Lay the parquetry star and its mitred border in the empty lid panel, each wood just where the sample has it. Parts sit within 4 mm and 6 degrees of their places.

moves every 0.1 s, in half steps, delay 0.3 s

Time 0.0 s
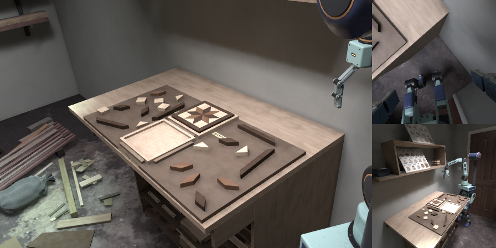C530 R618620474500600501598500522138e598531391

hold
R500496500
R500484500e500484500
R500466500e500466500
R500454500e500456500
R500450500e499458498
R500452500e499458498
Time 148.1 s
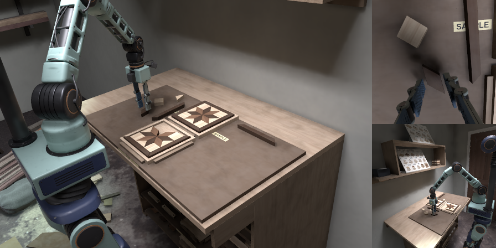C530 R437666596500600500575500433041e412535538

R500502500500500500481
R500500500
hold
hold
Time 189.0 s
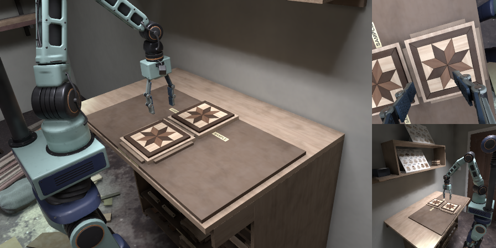C530 R464640540500600500420500440080e408513506

done
